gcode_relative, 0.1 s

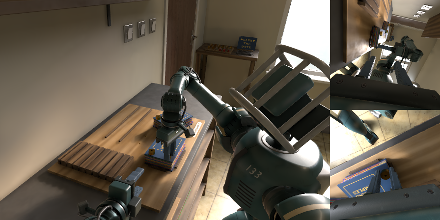R 326 -150 78, 0 1 -100, 62 78 1, 22. L 433 39 137, -41 -90 -17, -7 -16 99, 50. Base. Camera 419 540 625, -9 -88 -47, -100 8 4

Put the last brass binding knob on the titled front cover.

T1 G91 G1 X0.3 Y0.4 Z-0.1 A0.0 B0.4 C-4.9 S16.5
